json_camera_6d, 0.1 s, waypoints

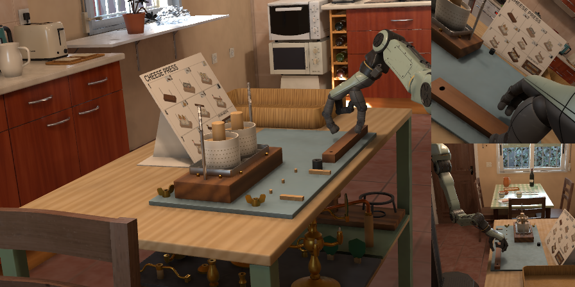R 371 -47 2045, 8 96 25, -89 -4 45, 48, tips 19 23 149, 31 90 150, 8 89 150, -13 48 79. Base. Camera 574, -8 -96 -25
{"arm": {"position": [0.371, -0.047, 2.045], "rotation": [-0.449, 0.261, -0.855, -0.890, -0.041, 0.454], "gripper": 0.048, "thumb": [0.019, 0.023, 0.149], "index": [0.031, 0.090, 0.150], "middle": [0.008, 0.089, 0.150], "ring": [-0.013, 0.048, 0.079]}, "base": [0.000, 0.000, 0.000]}

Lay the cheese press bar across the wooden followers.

{"arm": {"position": [0.373, -0.025, 2.050], "rotation": [-0.450, 0.263, -0.854, -0.889, -0.042, 0.456], "gripper": 0.048, "thumb": [0.019, 0.023, 0.149], "index": [0.031, 0.090, 0.150], "middle": [0.009, 0.089, 0.150], "ring": [-0.013, 0.049, 0.079]}, "base": [0.000, 0.000, -0.001]}
